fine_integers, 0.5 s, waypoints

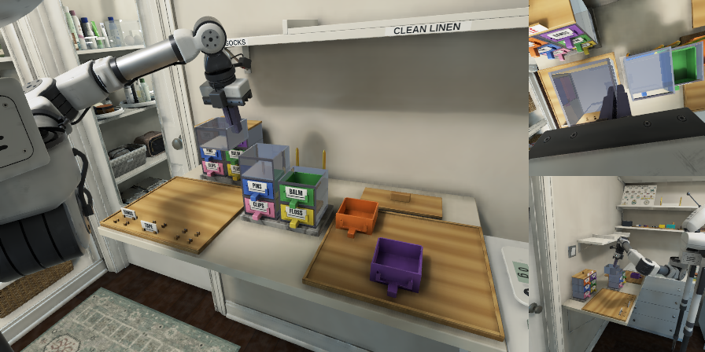R 734 14 245, 26 0 -96, 1 -100 0, 3. Base. Camera 89 -408 456, 80 43 -42, 45 -89 -8
73351,1389,24548,-31101,-73,-4184,335,0,0,0

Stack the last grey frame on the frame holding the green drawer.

71588,-15706,27720,-31111,-43,-4196,35,7,2,3
